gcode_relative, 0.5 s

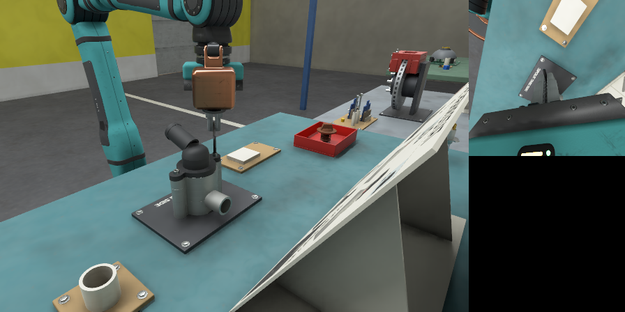R 456 89 972, 0 -2 -100, 48 87 -2, 4. Camera 958 -187 1165, -76 49 -42, 55 84 0

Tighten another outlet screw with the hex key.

G91 G1 X5.5 Y7.8 Z-1.1 A0.1 B0.2 C-7.2 S0.0
